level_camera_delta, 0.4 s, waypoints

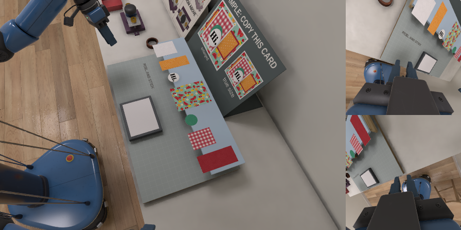R -42 595 -37, 16 90 40, 0 40 -92, 20. L -216 595 601, 37 90 -22, 56 -41 -72, 20. Base. Camera 1630, 3 90 44, 100 -3 0

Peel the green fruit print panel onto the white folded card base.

R479454605545535493500 L522455455469465466500 B500500500
